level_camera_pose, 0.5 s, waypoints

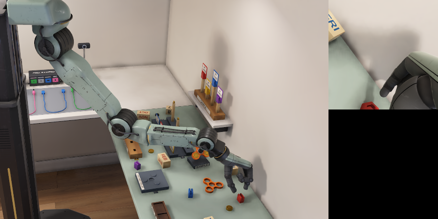R 375 1104 1323, 19 92 -33, 94 -8 33, 18, tips 19 30 148, 20 82 150, 8 52 90, -13 48 79. Base. Camera 1945, 3 50 87, 100 -6 0
R594776581519592467594492533018t500500500i500500500m500500500r500500500 B500500500

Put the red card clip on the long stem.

R595784578519592467594492533009t500505500i500492500
